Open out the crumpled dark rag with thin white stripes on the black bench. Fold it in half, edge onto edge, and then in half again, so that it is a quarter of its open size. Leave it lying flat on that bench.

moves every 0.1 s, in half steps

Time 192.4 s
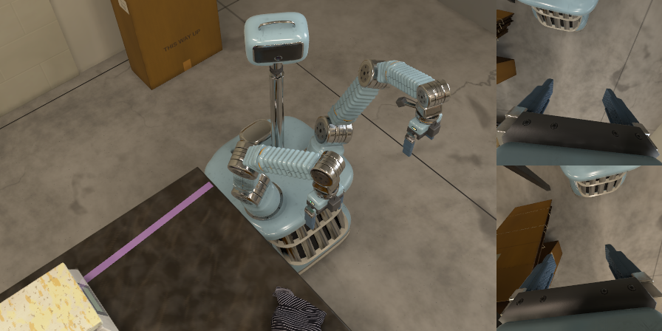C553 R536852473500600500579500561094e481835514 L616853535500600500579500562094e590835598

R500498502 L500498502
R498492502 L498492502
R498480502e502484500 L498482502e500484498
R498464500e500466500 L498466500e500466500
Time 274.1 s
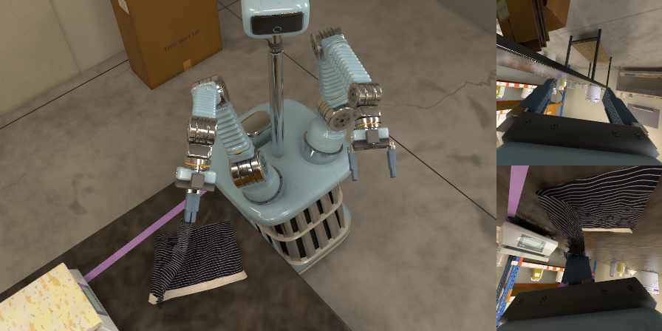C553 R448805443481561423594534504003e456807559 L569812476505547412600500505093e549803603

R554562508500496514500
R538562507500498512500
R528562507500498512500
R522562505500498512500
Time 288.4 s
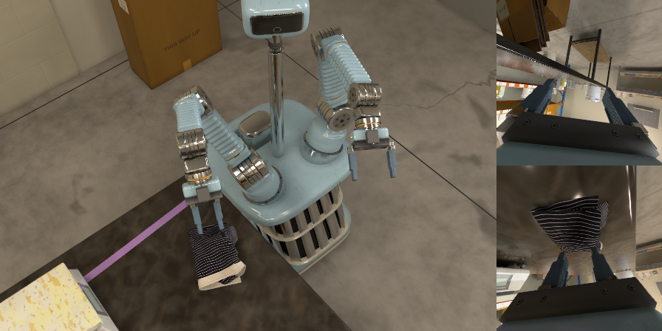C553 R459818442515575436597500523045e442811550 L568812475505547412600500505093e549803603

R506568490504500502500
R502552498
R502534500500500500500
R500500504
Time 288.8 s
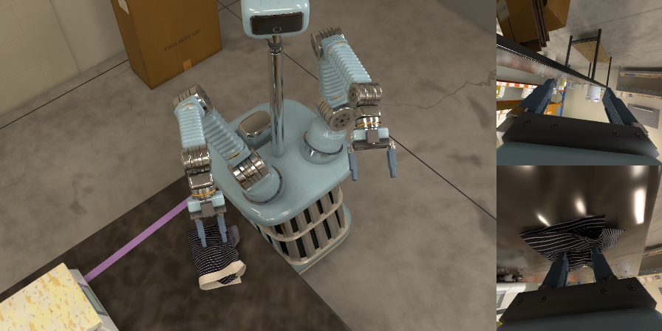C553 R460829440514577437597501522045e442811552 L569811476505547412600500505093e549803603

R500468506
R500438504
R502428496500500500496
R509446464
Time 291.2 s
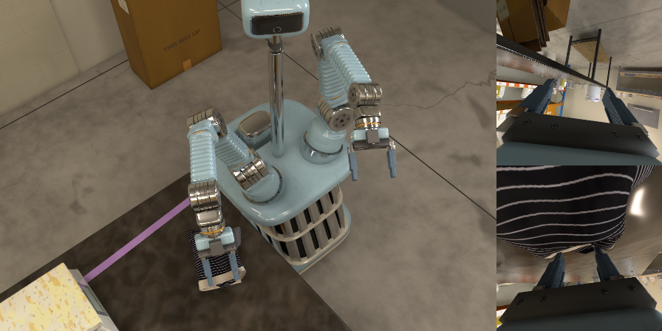C553 R466829413514577437597500522056e454808526 L569812475505547412600500505093e549803603

R499422522498500500504
R503412542494498500500
R506422564492496498505
R507430584488496496500
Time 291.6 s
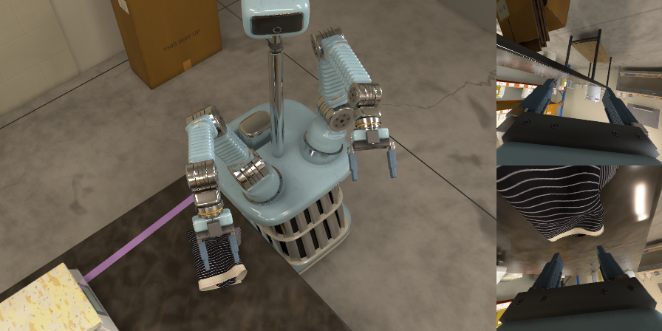C553 R466815420515575435597501523065e452808529 L569812475505547412600500505093e549803603

R509436592488494496506
R511440596486494498500
R511444592486494498500
R508462562
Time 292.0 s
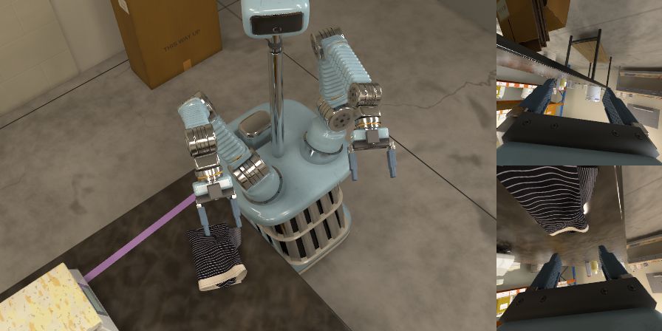C553 R468804438519568429596501527071e445809544 L569812476505547412600500505093e549803603

hold
hold
hold
hold
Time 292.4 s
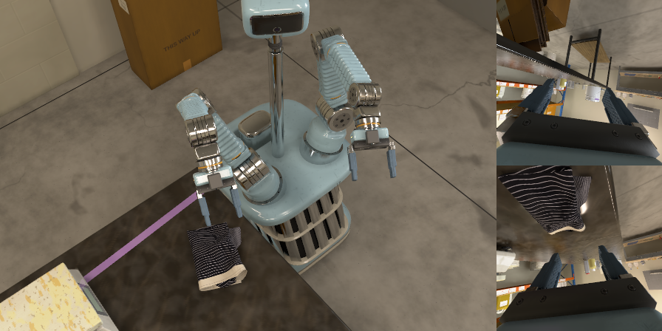C553 R469802441520567429596501527071e444810546 L568812475505547412600500505093e549803603

R535492521500494500507
R571488538500486498515
R594484549500482498500
R596484549500482498508
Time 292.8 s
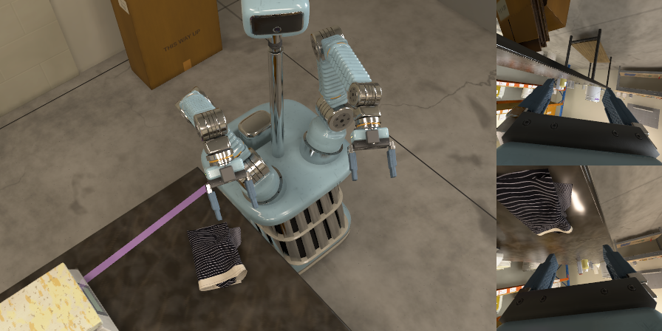C553 R479800446525567430594500534086e444810547 L569811476505547412600500505093e549803603

R596484549500482500500
R588486547500484500500
R559490534
R525494517
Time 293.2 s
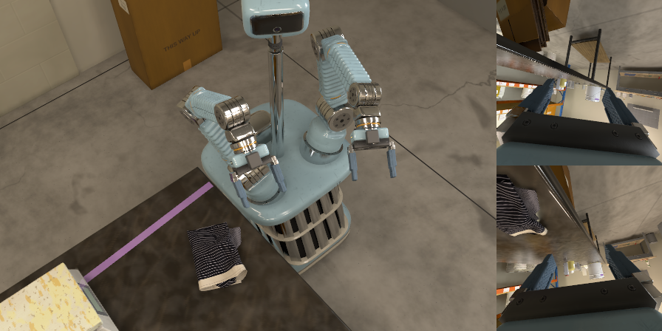C553 R496798455532567433590500543094e445809547 L569812476505547412600500505093e549803603

R504496504500498498500
hold
hold
hold
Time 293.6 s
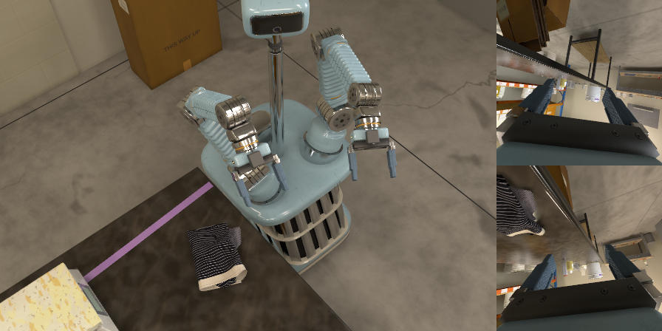C553 R496798455533567433590499544094e445809547 L569812476505547412600500505093e549803603

hold
hold
hold
hold
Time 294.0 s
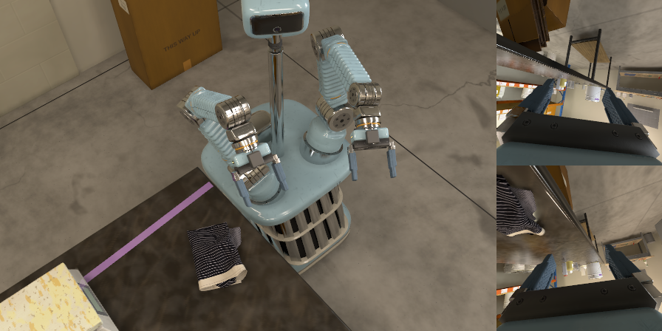C553 R496798455533567433590499544094e445809547 L569812476505547412600500505093e549803603

hold
hold
hold
hold
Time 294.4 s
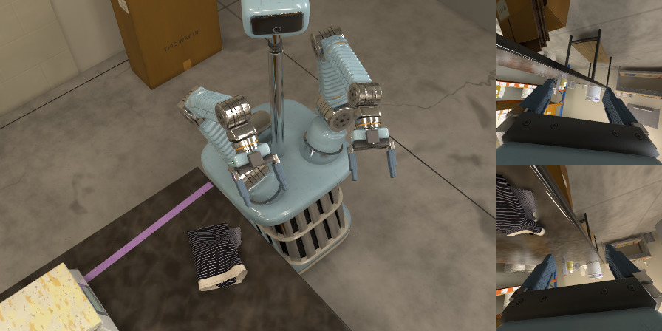C553 R496798455533567433590499544094e445809547 L569812476505547412600500505093e549803603

done
